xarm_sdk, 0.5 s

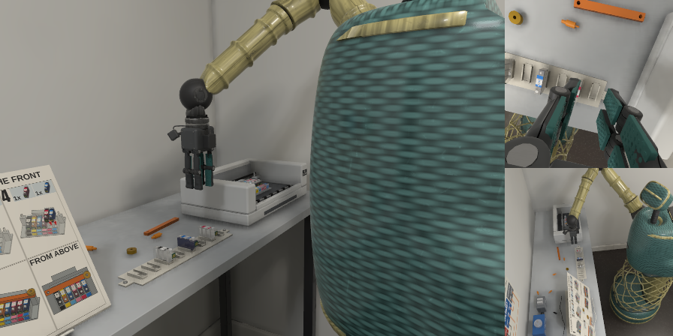R 627 -144 160, 1 0 -100, 5 -100 0, 34. Base. Camera -109 667 409, 56 -81 -20, -82 -57 -2
arm.set_servo_cartesian([627.2, -144.1, 160.4, 179.8, -0.4, 3.1])
arm.set_gripper_position(260)
base.move(0.0, 0.0, 0.0)

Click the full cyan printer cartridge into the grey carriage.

arm.set_servo_cartesian([607.5, -45.5, 105.8, 180.3, -0.4, 3.1])
